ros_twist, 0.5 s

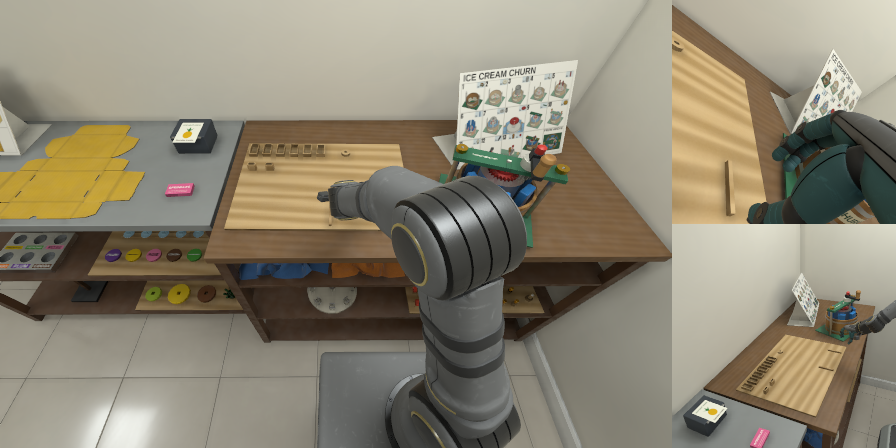R 522 60 982, 22 -16 -96, 79 -55 27, 40, tips 13 13 105, 20 66 106, 5 66 105. Base. Head 0 52. Camera 15 159 1543, 61 0 -79, 0 -100 0

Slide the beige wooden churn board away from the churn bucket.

twist: {linear: {x: 0.037, y: 0.207, z: -0.108}, angular: {x: -0.03, y: -0.06, z: -0.14}}
gripper: {position: 0.040}
thumb: {thumb_x: 0.000, thumb_y: 0.000, thumb_z: 0.000}
index: {index_x: 0.000, index_y: 0.000, index_z: 0.000}
middle: {middle_x: 0.000, middle_y: 0.000, middle_z: 0.000}
cmd_vel: {linear: {x: 0.000, y: 0.000}, angular: {z: 0.000}}
head: {pan: 0.00, tilt: 0.00}
